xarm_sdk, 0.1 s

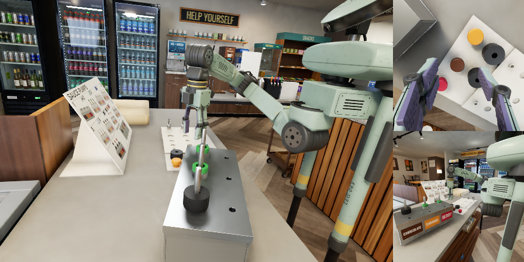R 603 -18 145, 0 0 -100, 72 -69 0, 56. Base. Camera 607 688 397, -2 -94 -34, -100 -1 8
arm.set_servo_cartesian([603.1, -18.0, 145.5, -180.0, -0.3, 46.2])
arm.set_gripper_position(397)
base.move(0.0, 0.0, 0.0)

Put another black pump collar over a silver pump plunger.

arm.set_servo_cartesian([595.4, -54.9, 116.5, -180.3, 0.1, 55.7])
base.move(-0.1, 0.0, 0.0)
